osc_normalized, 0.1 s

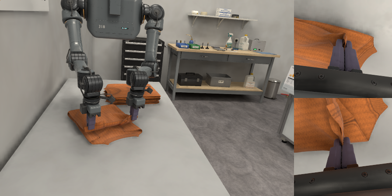R 563 -107 862, -12 -5 -99, 91 40 -13, 6. L 473 95 862, -12 -5 -99, 91 40 -13, 6. Base. Camera 1476 -43 1344, -92 18 -35, 16 98 8

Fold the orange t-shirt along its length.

[0.026, 0.012, -0.027, -0.035, 0.061, 0.004, 0.88, 0.029, 0.008, -0.025, -0.036, 0.066, 0.001, 0.84, 0.000, 0.000, 0.000]
